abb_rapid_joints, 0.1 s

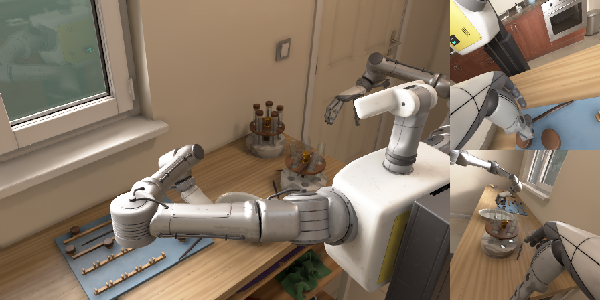R joints 59 84 -49 93 142 -76 -46, 560 -366 1025, -25 28 -93, 35 92 18, 104, tips 9 -10 133, 25 112 135, 6 113 135, -11 113 131. L joints 59 76 -62 117 123 -96 -96, 436 341 888, -7 11 -99, 88 47 -1, 5, tips 17 -35 122, 18 -67 123, 7 -46 78, -11 -43 72. Torso joints 669. Base. Camera -424 741 1799, 73 -42 -54, -51 -86 -1
T_ROB_R: MoveAbsJ [59.4,84.4,-49.4,92.6,142.1,-75.7,-45.5], vmax, fine, tool0;
T_ROB_R: g_MoveTo 103.7;
T_ROB_R: Set_thumb [8.8,-10.0,133.1];
T_ROB_R: Set_index [24.9,112.3,134.9];
T_ROB_R: Set_middle [6.5,112.7,135.3];
T_ROB_R: Set_ring [-11.3,113.1,131.3];
T_ROB_L: MoveAbsJ [59.2,76.2,-61.7,116.8,123.0,-96.0,-96.3], vmax, fine, tool0;
T_ROB_L: g_MoveTo 5.5;
T_ROB_L: Set_thumb [17.1,-34.6,122.0];
T_ROB_L: Set_index [18.3,-66.8,123.4];
T_ROB_L: Set_middle [7.2,-45.9,78.4];
T_ROB_L: Set_ring [-10.6,-43.1,71.6];
Set_torso [668.6];
Set_base [0.0,0.0,0.0];

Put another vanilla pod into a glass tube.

T_ROB_R: MoveAbsJ [59.5,84.6,-49.4,92.8,142.2,-75.8,-45.4], vmax, fine, tool0;
T_ROB_R: Set_thumb [8.8,-9.9,133.1];
T_ROB_R: Set_index [24.9,112.2,134.9];
T_ROB_R: Set_middle [6.5,112.7,135.4];
T_ROB_R: Set_ring [-11.4,113.0,131.4];
T_ROB_L: MoveAbsJ [61.6,74.5,-64.8,115.7,122.5,-97.7,-93.1], vmax, fine, tool0;
T_ROB_L: g_MoveTo 6.3;
T_ROB_L: Set_thumb [16.7,-34.4,122.0];
T_ROB_L: Set_index [18.3,-66.2,123.4];
T_ROB_L: Set_middle [7.2,-46.9,79.7];
T_ROB_L: Set_ring [-10.6,-43.2,70.9];
Set_torso [667.2];
Set_base [-0.1,0.0,0.0];
